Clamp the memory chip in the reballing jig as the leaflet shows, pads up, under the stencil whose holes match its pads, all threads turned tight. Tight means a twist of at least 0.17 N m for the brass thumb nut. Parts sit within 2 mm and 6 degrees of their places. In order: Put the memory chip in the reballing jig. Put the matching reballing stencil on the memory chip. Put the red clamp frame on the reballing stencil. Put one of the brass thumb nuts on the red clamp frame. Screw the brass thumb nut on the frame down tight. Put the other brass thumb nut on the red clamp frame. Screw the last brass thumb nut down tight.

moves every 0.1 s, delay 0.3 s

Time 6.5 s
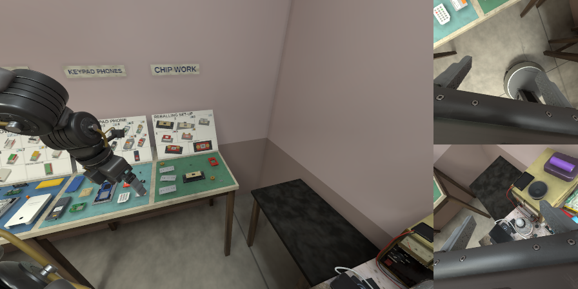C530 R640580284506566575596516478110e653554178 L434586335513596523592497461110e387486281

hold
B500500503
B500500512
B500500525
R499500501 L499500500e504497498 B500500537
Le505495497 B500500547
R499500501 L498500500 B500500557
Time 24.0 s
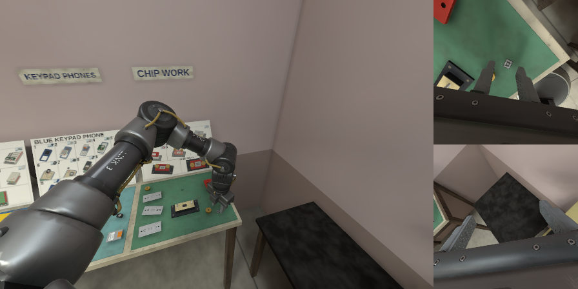C530 R640580284506566575596516478110e653554178 L502646363494599509567510426037e457541350

L501499499490539488500
L501499498491539486500
L500499499492539484500
L500499499493539483500e487511502
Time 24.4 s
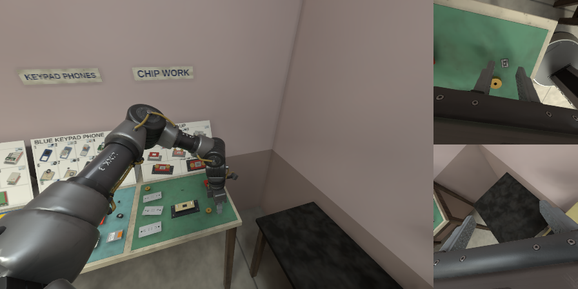C530 R640581284506566575596516478110e653554178 L503646363506600492519491402037e449544351

L501499499495537481500
L501499498496535480500
L500498499497532480500
L500499499498527482500
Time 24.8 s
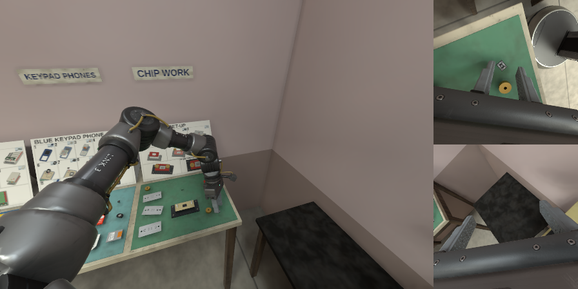C530 R640580284506566575596516478110e653554178 L503645362517595474463482409037e444546352

L500501499499520487500
L500503499499513491500
L501502499500507495500
L500501500500502498500
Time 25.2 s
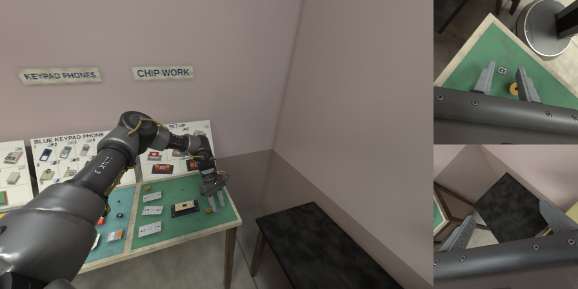C530 R640580284506566575596516478110e653554178 L503645362527588460425494435037e442549352

hold
hold
hold
L500505500496500497486
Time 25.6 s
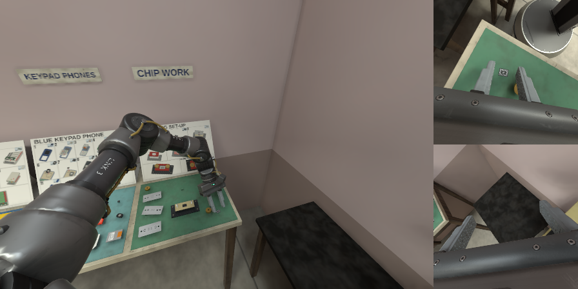C530 R640580284506566575596516478110e653554178 L504645361529585456417500445037e442550352

L501509499493500495500
L500511499493500495500
L500509500495500497500
L500507500
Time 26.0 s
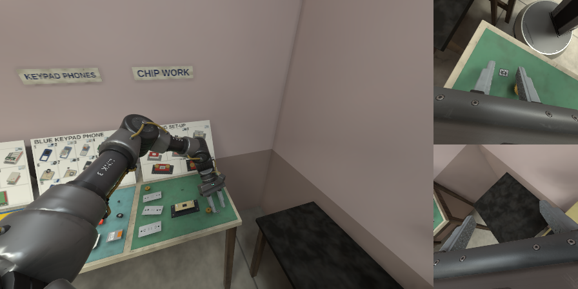C530 R640580284506566575596516478110e653554178 L503647362531583454417500444037e442551353

hold
L500502500
hold
hold
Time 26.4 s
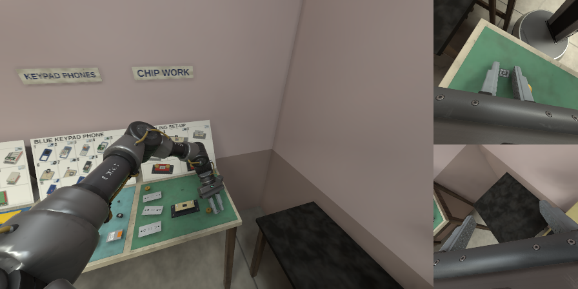C530 R640580284506566575596516478110e653554178 L504650361534579449417500445023e443557353

L499501500500499500497
hold
hold
L500501500
L500501500500500500497
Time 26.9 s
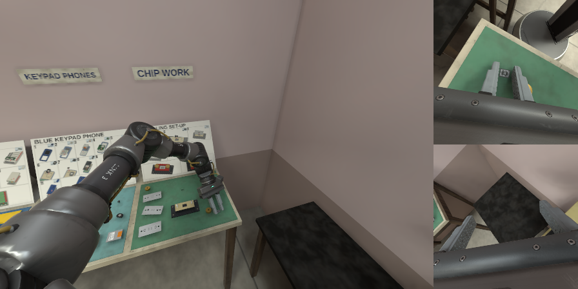C530 R640580284506566575596516478110e653554178 L504650361535579449417500444023e443557353

hold
hold
hold
hold
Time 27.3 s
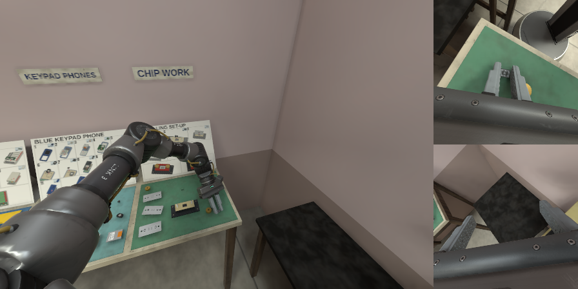C530 R640580284506566575596516478110e653554178 L504650361535578449417500444018e442557353

hold
L500499500503500502500
L500497500504500503500
L500494500505500503500
L500492500504500502500
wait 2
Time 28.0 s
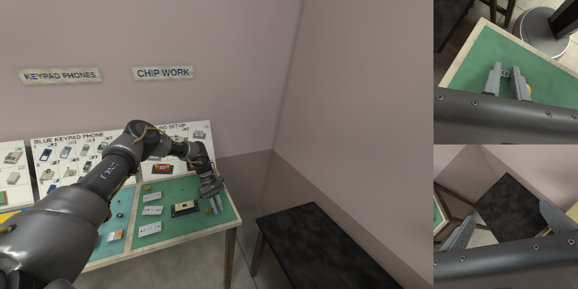C530 R640580284506566575596516478110e653554178 L504649361533581451417500444018e442556353

hold
L500498499500497500500
L499496498500492501500
L497494498500488500500
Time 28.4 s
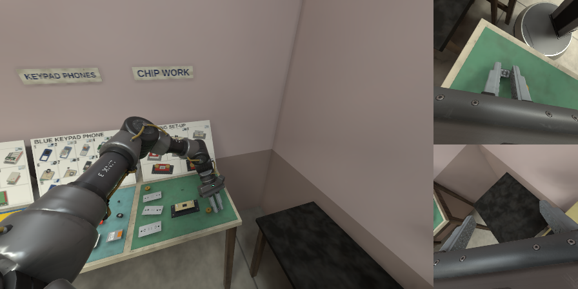C530 R640580284506566575596516478110e653554178 L504648361532583454417500444018e442553353

L496493498500485500500
L496494498500483500500
L496494497500482500500
L495496497500483500500
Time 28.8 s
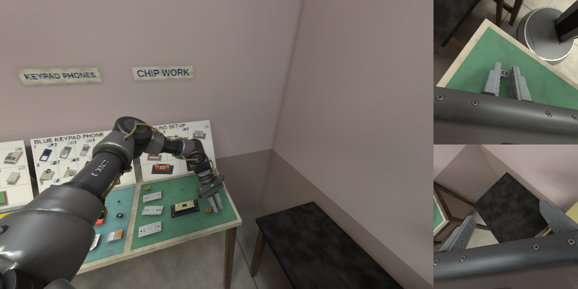C530 R640580284506566575596516478110e653554178 L503646361536583458424500435018e437553352

L495496497500483499500
L495497497500483499500
L494498497500483500500
L494499497500483500500
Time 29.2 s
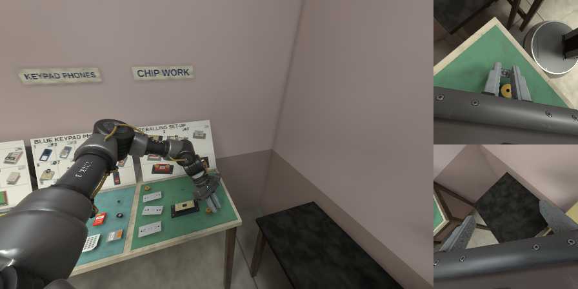C530 R640580284506566575596516478110e653554178 L501644360545583468442500418018e424554351

L494499497500483500500
L494499498500483500500
L493500498500483500500
L493500498500483500500
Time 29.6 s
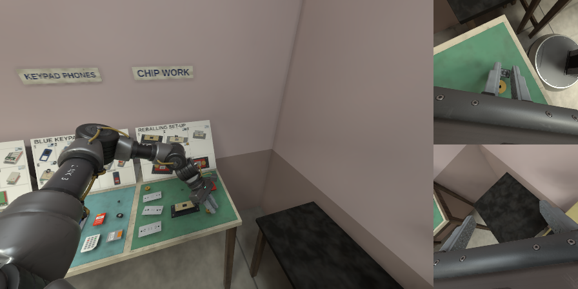C530 R640580284506566575596516478110e653554178 L499643358552583480463500407018e414556348

L493500498500483500500
L493499498500483500500
L493500498500483500500
L493500499500483500500
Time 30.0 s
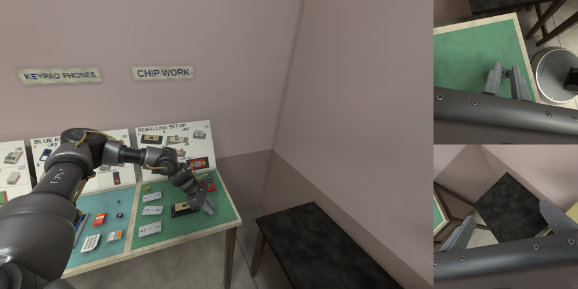C530 R640580284506566575596516478110e653554178 L497643358555583492486500401018e406558345

L493500499500483499500
L492499499500483500500
L492499499500483500500
L492499500500483500500
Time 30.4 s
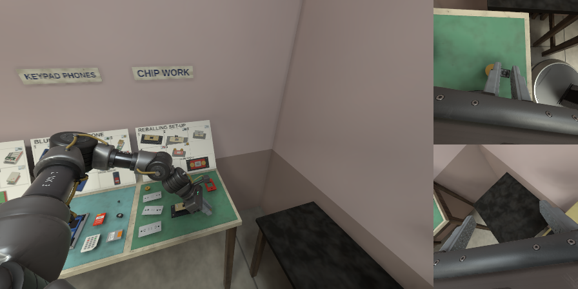C530 R640580284506566575596516478110e653554178 L494643357555583504507500400018e400559342

L492500500500483500500
L492500500500483500500
L492500500500483500500
L491500500500483500500e503497500
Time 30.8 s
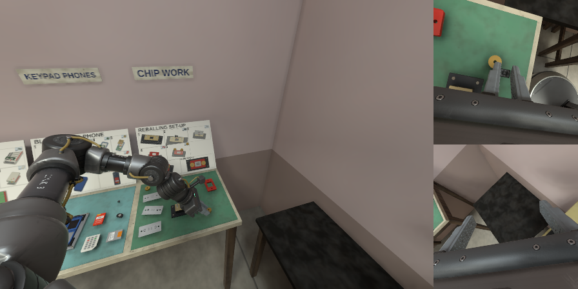C530 R640580284506566575596516478110e653554178 L491643357553583517530500405018e397560340

L491500501500483500500
L491499501500483500500
L492499502500483500500
L491498502500483501500
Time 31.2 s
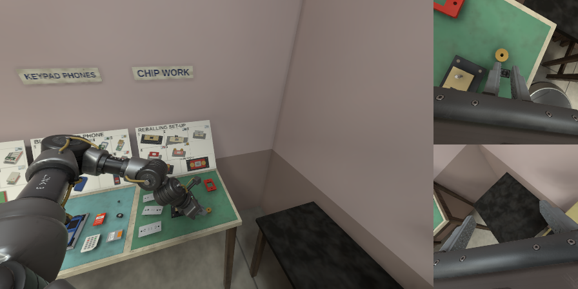C530 R640580284506566575596516478110e653554178 L487643357547583530554500416018e396560340

L491498502500483501500
L491497502500483500500
L491497503500483500500
L490496503500483500500
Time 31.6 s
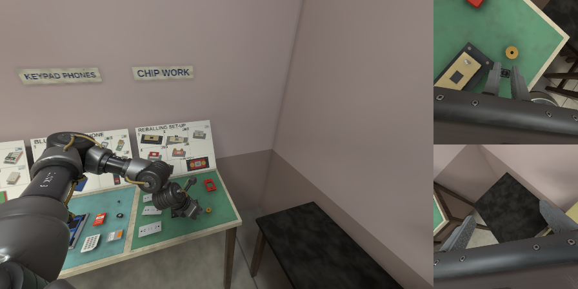C530 R640580284506566575596516478110e653554178 L484642358538583540572500431018e399559341

L491496504500483501500
L491497504500483501500e532483513
L491496504500482501500
L490496504500482500500
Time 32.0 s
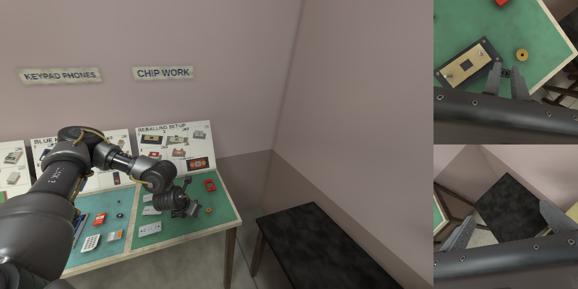C530 R640580284506566575596516478110e653554178 L480641359528583548586499450018e405556344

L490496505500483500500
L489497506500483501500
L490497506500483501500
L490498506500482500500
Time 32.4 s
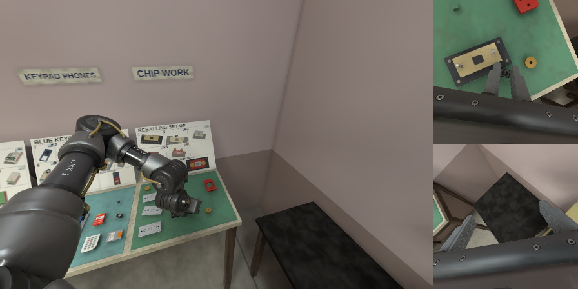C530 R640581284506566575596516478110e653554178 L476639360516583553596499472018e416550348

L490498506500482500500e529486503
L489499508500482501500e530480501
L489499509500483501500
L488499509500484500500
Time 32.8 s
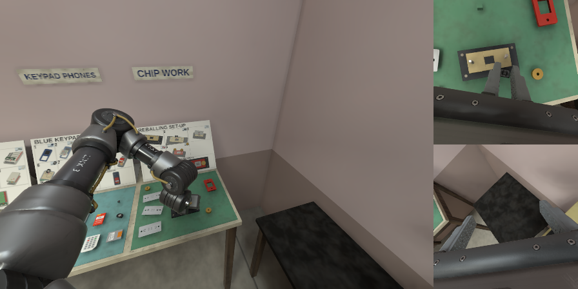C530 R640581284506566575596516478110e653554178 L472639363503583555600500495018e426546350

L488499510500485500500
L489500509500488500500
L492500507500492500500
L495500504500496500500
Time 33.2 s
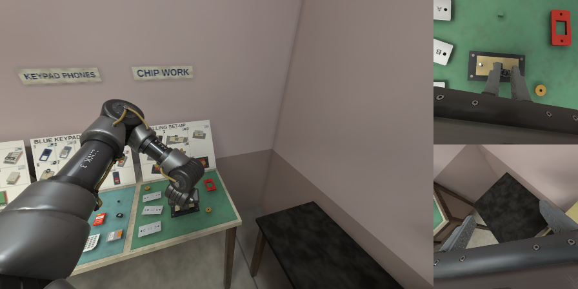C530 R640580284506566575596516478110e653554178 L468638366491583555599500516018e434540351

hold
hold
hold
L500507498501499501500
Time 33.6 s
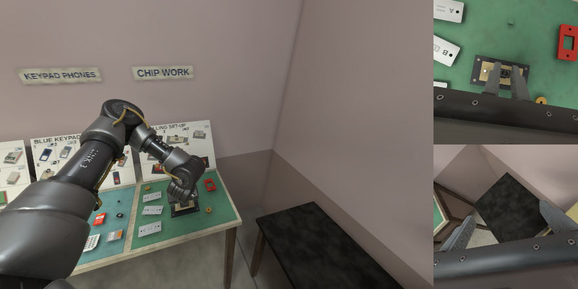C530 R640580284506566575596516478110e653554178 L465638369485583553596500528018e434540350

L499513497501498501500
L499515498
L499511500500499500500
L500507500
L500504500
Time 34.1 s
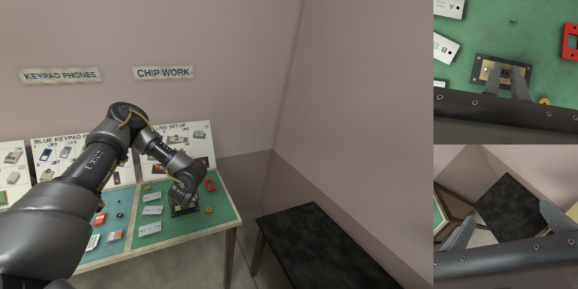C530 R640580284506566575596516478110e654554178 L465640368483583554596500529018e437542351

L500502499
hold
L500500500
hold
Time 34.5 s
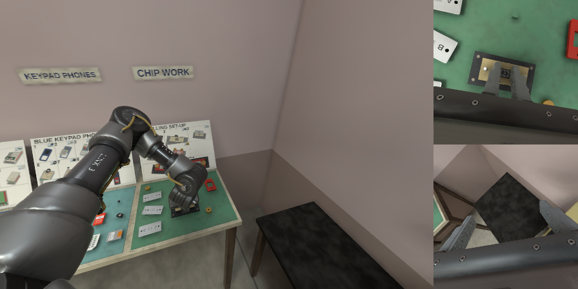C530 R640580284506566575596516478110e654554178 L465644368483583554595500530018e438545352

hold
L500500500501500500500
hold
L500500500501500500500
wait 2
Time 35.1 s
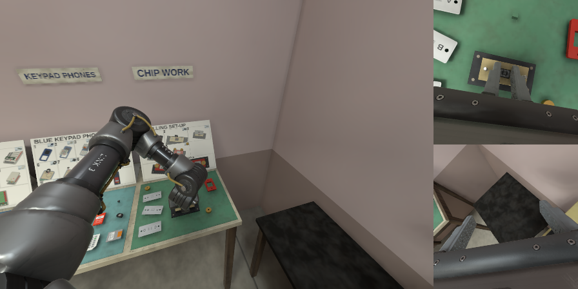C530 R640580284506566575596516478110e653554178 L464644368483582554595500530018e438545352

L500500500499500500500
hold
L500500500499500499500
hold
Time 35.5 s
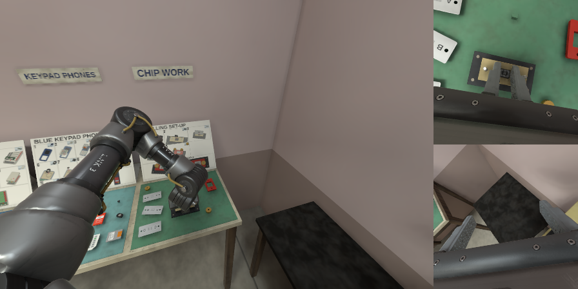C530 R640580284506566575596516478110e653554178 L464644368483582555595500530018e438546352

hold
hold
hold
L499499499501500501500
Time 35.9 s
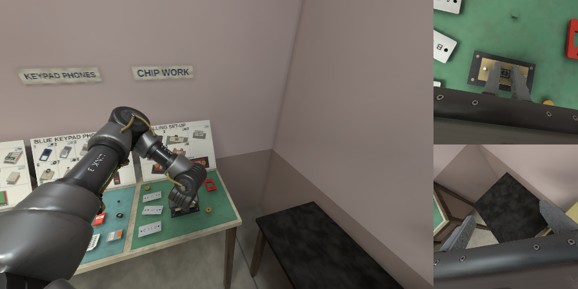C530 R640580284506566575596516478110e653554178 L465644368484583554595500530018e437545352

hold
L500500500
hold
hold
hold
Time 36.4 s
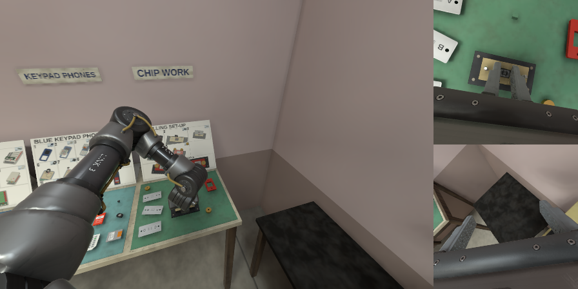C530 R640580284506566575596516478110e653554178 L464644368483582554595500530018e438545352

L500500500501500500504
hold
L500500499500500500500
hold
hold
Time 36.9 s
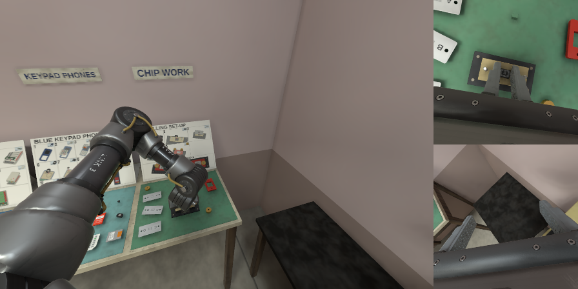C530 R640580284506566575596516478110e653554178 L465644368483582555595500530020e438546352

hold
L499490501493500498500
L498481501485501496500e458478492
L492476500480510496500e439475485
L486480499479521498500
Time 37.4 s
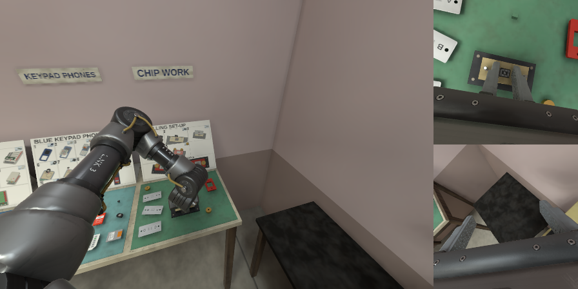C530 R640580284506566575596516478110e653554178 L465644368483582555595500530022e438546352

L480488498482530500500e432500479
L478494498487535501540e438512479
L476500497492537501500
L475501497494538501500
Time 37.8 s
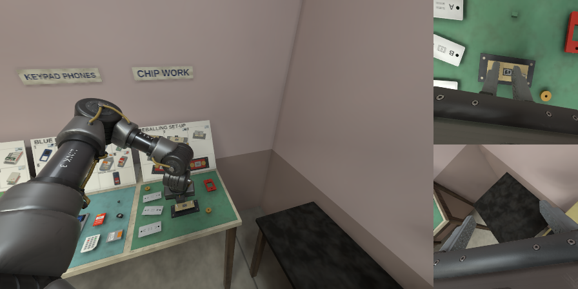C530 R640580284506566575596516478110e653554178 L462636368491593536598503517022e418538347

L476501497495538500500e456516476
L476500496496539499500
L475500497498539498500
L475499497499539497500
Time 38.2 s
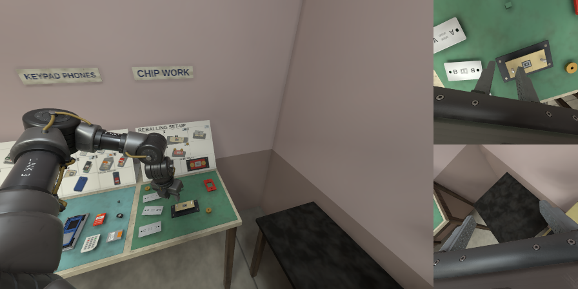C530 R640580284506566575596516478110e653554178 L453635367504597523595504468043e396543338

L476500497500538496500
L476500497501538495500
L476502497502538494500
L477505497503536493500
